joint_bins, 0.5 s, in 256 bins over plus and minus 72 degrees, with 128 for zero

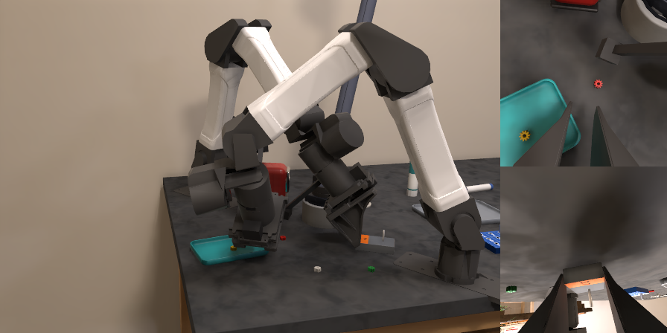R joints 82 14 119 11 68 -27, 72 113 17, -30 58 -76, -89 -45 1, 39. L joints 44 25 103 65 57 67, 189 -2 53, -51 -26 -82, -45 89 0, 24. Camera 841 527 392, -72 -64 -27, -66 75 1

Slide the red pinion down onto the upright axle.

128 128 128 128 128 128 100 137 121 145 112 127 138 83
